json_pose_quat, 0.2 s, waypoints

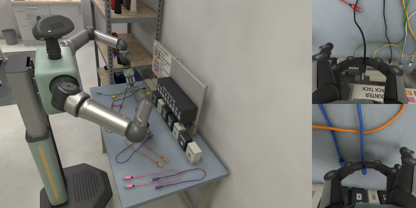R 493 -134 21, 14 21 -97, -60 79 9, 0, tips 0 -11 128, 23 86 140, 0 7 130, -23 84 143. L 534 243 164, 19 -13 -97, 19 98 -9, 0, tips 0 10 129, 23 -78 145, 0 -7 131, -23 -77 145. Base. Camera 99 -1102 1020, 36 73 -59, 92 -39 8
{"right": {"position": [0.493, -0.134, 0.021], "rotation": [0.102, -0.311, 0.942, 0.079], "gripper": 0.000, "thumb": [0.000, -0.011, 0.128], "index": [0.023, 0.086, 0.140], "middle": [0.000, 0.007, 0.130], "ring": [-0.023, 0.084, 0.143]}, "left": {"position": [0.534, 0.243, 0.164], "rotation": [0.101, 0.089, 0.989, -0.055], "gripper": 0.000, "thumb": [0.000, 0.010, 0.129], "index": [0.023, -0.078, 0.145], "middle": [0.000, -0.007, 0.131], "ring": [-0.023, -0.077, 0.145]}, "base": [0.000, 0.000, 0.000]}

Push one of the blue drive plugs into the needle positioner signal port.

{"right": {"position": [0.512, -0.079, 0.074], "rotation": [0.103, -0.223, 0.963, 0.110], "thumb": [0.000, -0.004, 0.125], "index": [0.023, 0.078, 0.144], "middle": [0.000, -0.003, 0.125], "ring": [-0.023, 0.088, 0.141]}, "left": {"position": [0.533, 0.244, 0.164], "rotation": [0.101, 0.090, 0.989, -0.057], "thumb": [0.000, -0.004, 0.120], "middle": [0.000, 0.014, 0.115]}, "base": [0.000, 0.000, -0.001]}
